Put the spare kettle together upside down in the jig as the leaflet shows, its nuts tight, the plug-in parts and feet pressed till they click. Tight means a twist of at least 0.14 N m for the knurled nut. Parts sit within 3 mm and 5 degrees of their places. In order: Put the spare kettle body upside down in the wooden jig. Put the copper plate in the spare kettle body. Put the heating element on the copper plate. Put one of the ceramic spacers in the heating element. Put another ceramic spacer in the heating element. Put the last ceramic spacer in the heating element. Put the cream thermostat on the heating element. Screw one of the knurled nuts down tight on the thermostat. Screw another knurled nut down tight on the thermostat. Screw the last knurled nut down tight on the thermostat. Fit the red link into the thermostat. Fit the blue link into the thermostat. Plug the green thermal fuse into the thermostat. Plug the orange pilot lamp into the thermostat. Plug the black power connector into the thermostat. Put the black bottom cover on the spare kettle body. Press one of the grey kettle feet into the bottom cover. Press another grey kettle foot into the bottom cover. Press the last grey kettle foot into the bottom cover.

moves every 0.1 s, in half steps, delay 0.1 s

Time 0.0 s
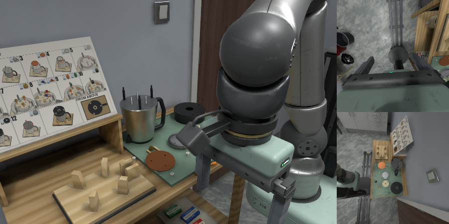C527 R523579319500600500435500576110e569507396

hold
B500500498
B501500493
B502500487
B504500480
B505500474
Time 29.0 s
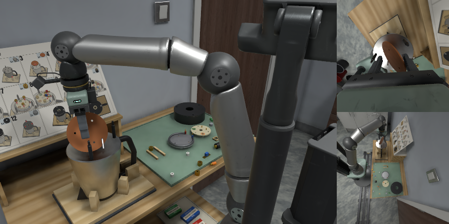C527 R442597407503600502471499596060e530552397

R501496498500492497500
R501494498501494498500
R503494500501494498500
R503496500501492498500
R503496500501492498500
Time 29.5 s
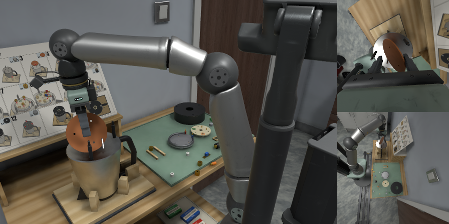C527 R443596407504600502464499593060e529553397

R503496500500494497500
R502496501500494497500
R502494501501492498500
R503494500500492500500
R501496498500494500500
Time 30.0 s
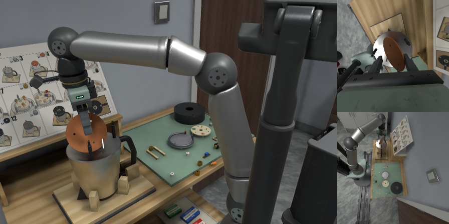C527 R443595407506600503457500590060e529553398

R503496500501494498500
R501496498501492498500
R501496498501492498500
R503494497503494497500
R503494497501494496500
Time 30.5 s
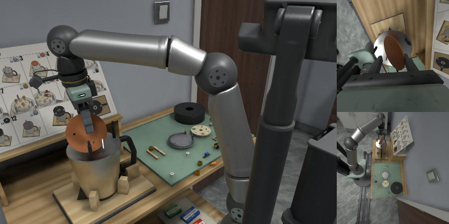C527 R444593407507600505452499588060e528553398

R503496497
R504496495501496498500
R504494493503496497500
R502494494503498497500
R501496496503498497500
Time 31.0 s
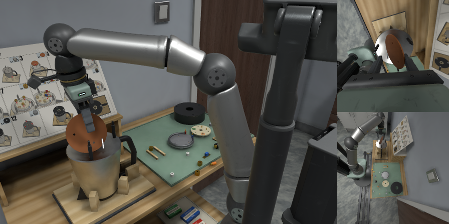C527 R445592406510599507448499586060e527553397

R502494494503498497500
R502496494501498496500
R502496494501498496500
R501496493503498497500
R501496493503498497500
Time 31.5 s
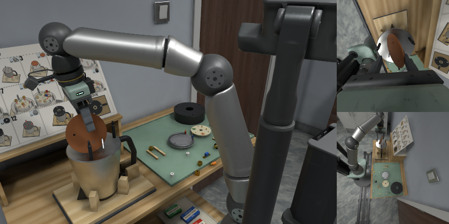C527 R445591404513599509447500585060e526554397

R502496494503498497500
R502496494503498497500
R502494494501498496500
R502496494501498496500
R501498496501498498500
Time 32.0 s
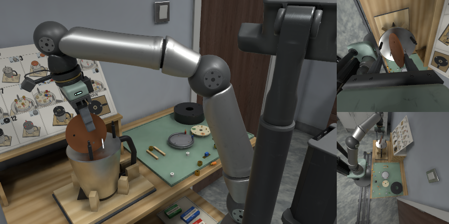C527 R446590403516598511445500584060e524554397

R502496494501498498500
hold
R501498498
R501498498501500498500
hold
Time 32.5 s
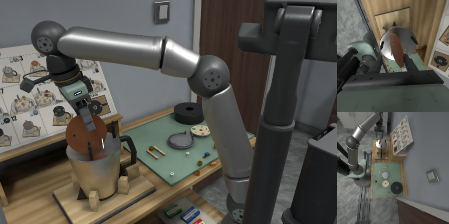C527 R446589402517598512444500583060e524554397

hold
hold
R500496500500500500460
R500492500500500500460
R500494500500500500460
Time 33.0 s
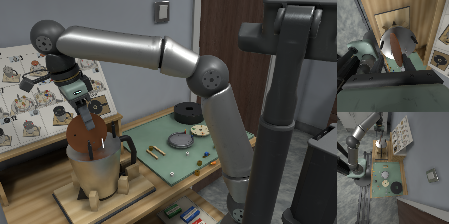C527 R446588402517598512444500583022e523554397

R500498500500500500478
hold
hold
R502496501497500503500
R502490501493500508500
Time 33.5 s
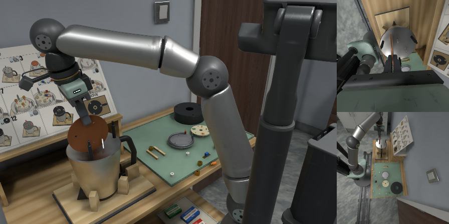C527 R446588402516598511444500583003e524554397

R504480501492500512500
R506476502491500516500
R506474502488500516500
R505472504488500516500
R505474504488500516500
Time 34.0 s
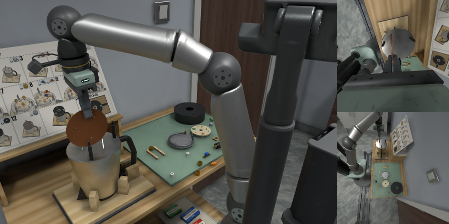C527 R447582403502600501444500583003e532552395

R507472504488500516500
R505470504490500518500
R505468504489500519500
R506468502487500518500
R506466505487500518500
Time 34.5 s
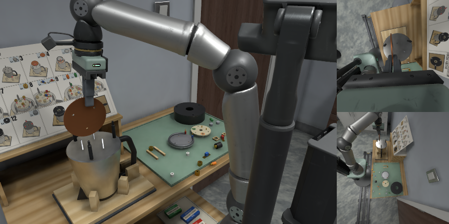C527 R449573403485598490444500583003e540550392

R505472504490500515500
R503482503494500510500
R500492500498500506500
hold
hold
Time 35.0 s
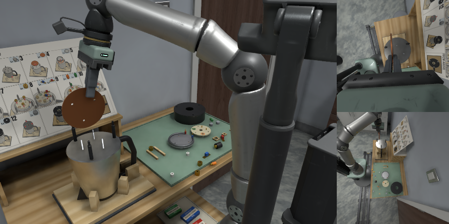C527 R449569404477596485444500583003e543549390

hold
B500496500
B500486500
B501471500
B501457500
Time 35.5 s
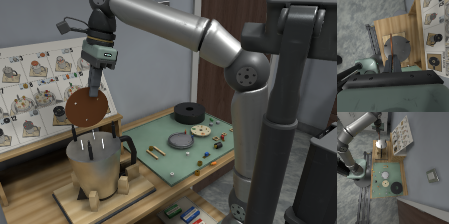C527 R454569408477596485444500583003e548549394

B501448500
B502444501
B501445501
B501451500
B501460500
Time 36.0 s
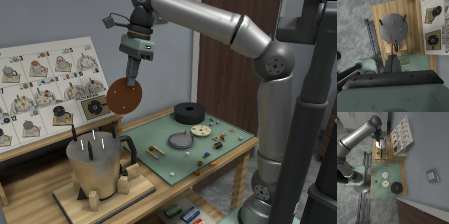C527 R477569427477596485444499583003e570549412

B501473500
B501488500
R497500500
hold
hold
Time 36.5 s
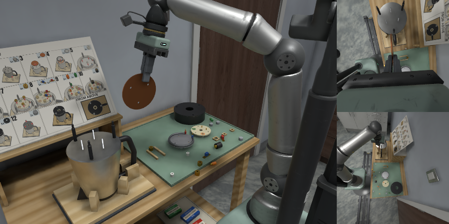C527 R482569431477596485444500583003e576549417

hold
hold
R496500499495502496500
R491502495491506492500
R481506491484510488500
R473508485476516485500
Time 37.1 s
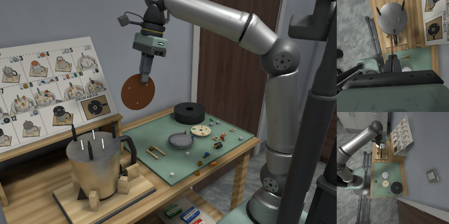C527 R481570431480596481447506585003e571550421

R469512484470520482500
R469514481466522481500
R469514481465526483500
R468514482465528486500
R473512482464528490500
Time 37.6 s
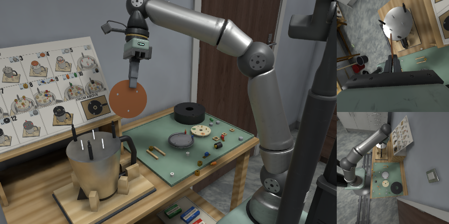C527 R472574426489589456470540587003e560555431

R473514485464528493500
R476514485466530494500
R478514483467532495500
R480514483467532498500
R481516486467534501500
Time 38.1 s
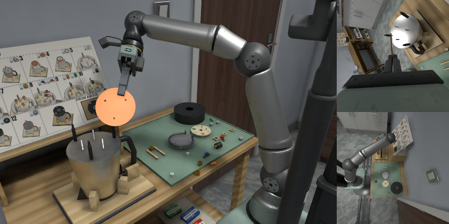C527 R465578421478571433497568573003e563554432

R481514486468534504500
R485514484469536505500
R486516485472536508500
R489516485474536509500
R489516485474538509500
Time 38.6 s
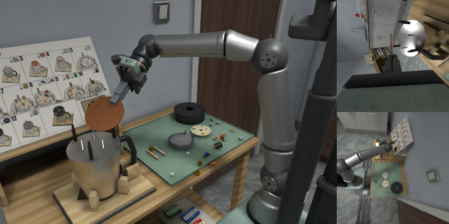C527 R460582416451548427514587548003e573550423

R489514485477538512500
R491516487480538511500
R492516488478540513500
R493516486481540516500
R495516485483540517500
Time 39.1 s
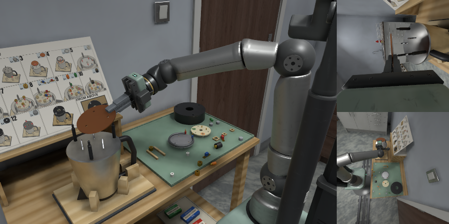C527 R457587413422526443517596521003e584548409

R495516485484538518500
R493516483486538519500
R492514488487536518500
R495512488490532515500
R497508492492522512500
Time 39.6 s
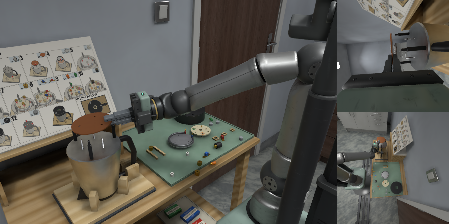C527 R455592409404505473505600503003e589549399

R500504494495514509500
R498502499
hold
hold
hold
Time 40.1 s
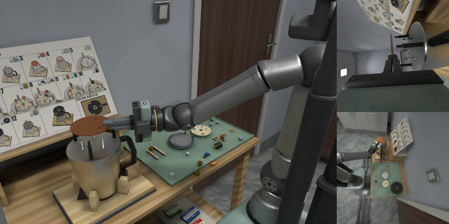C527 R455593408402500482500600500003e589549399

hold
hold
hold
R500496500
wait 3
R500508500500500503500
R498518499502502504500
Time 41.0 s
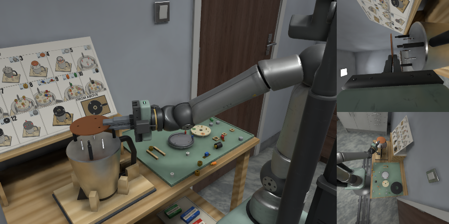C527 R455593408402500482500600500003e589549399

R497524500
R500526500
R500524500
R501520498
R500514500
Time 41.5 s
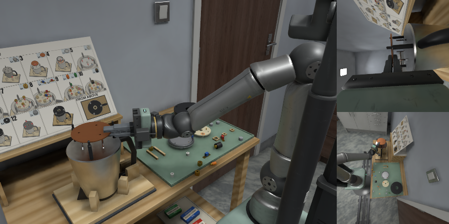C527 R455600408401499483499600500003e585548404

R500508500
hold
hold
hold
R500500500501500498511
hold
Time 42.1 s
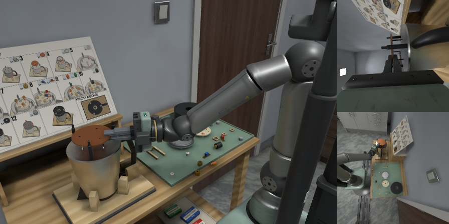C527 R455601408401499483499600500003e584548405

hold
hold
R506500502
R516500503
R526498504
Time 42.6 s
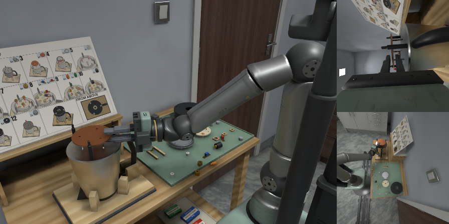C527 R456601408401500483500600501014e586548403

R534498506
R536486507500498494500
R529464506502496486500
R519456509504490480500
R513466516507480474500
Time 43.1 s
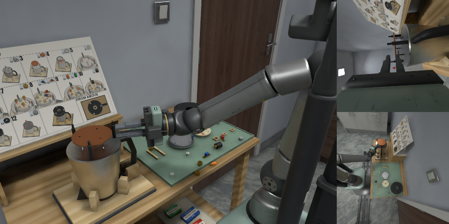C527 R464596410402507480507600502014e597550392

R507480522509474471500
R506492521511470469500
R507496519512468471500
R509498521514468472500
R509498521515470471500
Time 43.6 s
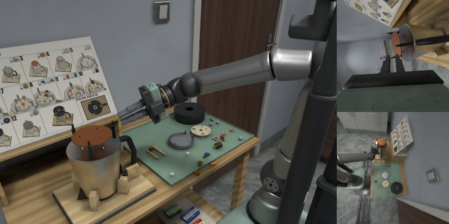C527 R466592415416535458531594517014e592549400

R509498523518474470500
R512496526521476470500
R512496529523476470500
R512500532526480470500
R514500533526484470500
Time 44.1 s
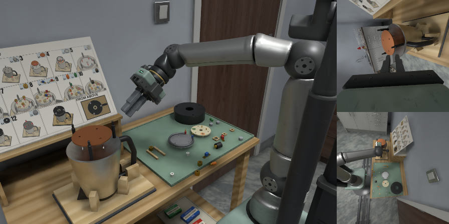C527 R469591423442565451549576543014e583548411

R515498534529486470500
R514500539529490470500
R515500537531492471500
R516500540532494469500
R516500540533494471500
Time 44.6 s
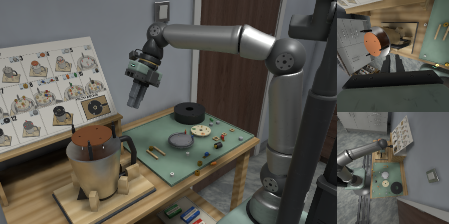C527 R474590433469589468561545566014e574549420

R516502540532494472500
R517500536531494474500
R515500534529494475500
R510500528524496478500
R507500517515498486500
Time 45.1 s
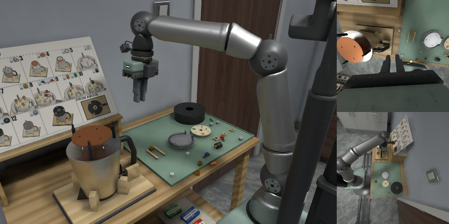C527 R478590443494600495564508577014e566552424

R505502510509498492500
hold
hold
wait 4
R500502500
hold
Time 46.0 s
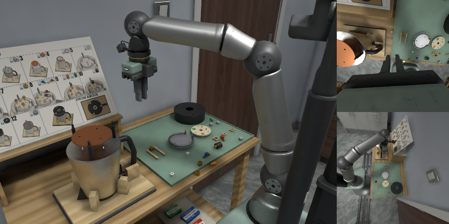C527 R479591445500600501563500577014e565552425

hold
hold
B500504500
B499514500
B499528500
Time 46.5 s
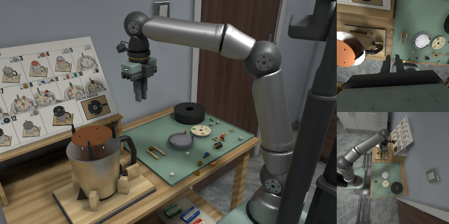C527 R476591443499600500563500577014e563552423

B499542500
B499551500
B499557500
B498559500
B498556500
